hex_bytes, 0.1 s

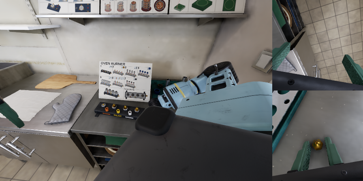R 238 522 434, 64 71 30, 43 0 -90, 31. L -315 198 95, 0 100 0, -57 0 -82, 110. Base. Head -55 36. Camera 537, 0 59 81, 100 0 0

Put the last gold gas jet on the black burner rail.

8328007CE800800800ACF800800800800800800000800800800800800
